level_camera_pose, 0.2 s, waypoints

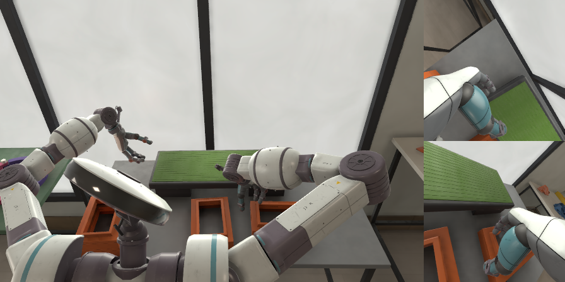R 128 961 923, -3 98 -18, 75 14 64, 73, tips 21 11 153, 30 105 154, 5 105 154. L -361 869 1202, 88 47 -2, 47 -88 -1, 86, tips 22 -5 153, 30 -111 155, 6 -111 154. Base. Camera 1065, -2 57 82, 100 4 0
R532740481497598482575514564073t500500500i500500500m500500500 L410717551588547498547412499086t500500500i500500500m500500500 B500500500

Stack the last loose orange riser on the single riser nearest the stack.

R538740483501599485564511576073i500501500 L410717551588547498547412499085i500501500
